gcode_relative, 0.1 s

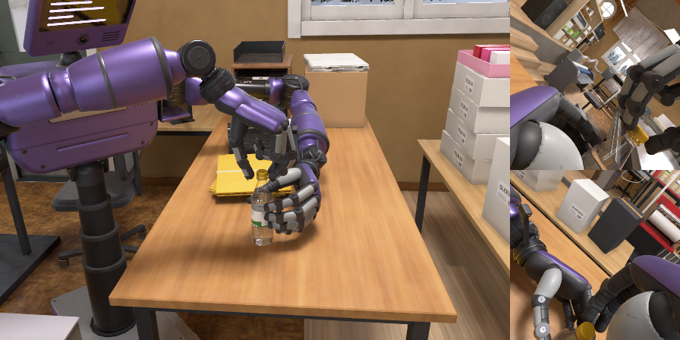R 766 220 1163, 0 0 -100, 58 82 0, 35, tips 26 51 217, 42 112 219, 11 112 219, -17 70 116, -37 69 104. L 764 229 1060, -8 -99 -10, -100 8 0, 50, tips 25 -41 218, 36 -117 219, 7 -119 219, -22 -119 212, -48 -118 191. Camera 1604 -467 1616, -72 57 -39, 63 78 -2

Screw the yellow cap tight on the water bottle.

T1 G91 G1 X0.0 Y0.0 Z0.0 A0.0 B0.0 C0.0 S27.4
T1 M100 (thumb) 0.1 1.0 0.0
T1 M100 (index) 0.0 -1.0 0.0
T1 M100 (middle) 0.0 -1.3 0.1
T2 G91 G1 X0.0 Y0.0 Z0.0 A0.0 B0.0 C0.0 S34.5
T2 M100 (thumb) 0.1 -1.1 0.0
